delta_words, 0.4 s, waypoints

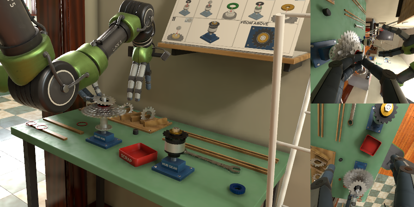R -31 235 936, 0 100 0, -27 0 -96, 126, tips 0 -75 146, 12 74 147, -12 74 147. L -183 281 1030, 74 33 -58, 22 -94 -26, 0, tips 0 6 145, 12 -7 146, -12 -6 147. Base. Camera 435, 1 28 96, 100 -5 0

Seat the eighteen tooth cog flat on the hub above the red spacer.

R right 0 ccw 1i500500500m500500500 L down 4 away 2 tipaway 4 tipleft 6t500481490i500517491m500518491 B499500500
